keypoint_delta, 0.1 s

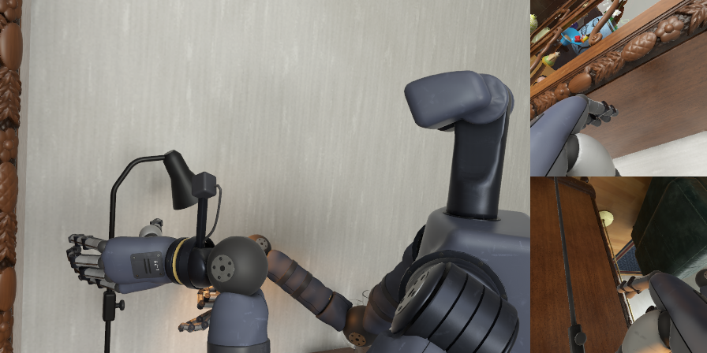R -153 380 1014, -91 1 -41, 27 77 -58, 96, tips 15 -11 123, 24 105 125, 6 106 125, -10 40 65, -22 39 57. L -202 166 689, -45 -4 89, 87 -22 43, 96, tips 15 12 123, 21 -106 124, 4 -106 125, -13 -107 122, -28 -104 102. Camera 1440, 1 10 100, 100 -8 0

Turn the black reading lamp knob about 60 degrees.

R508500504501500500501500500t500499500i500501499m500500500r500500501l501500502 L500500500
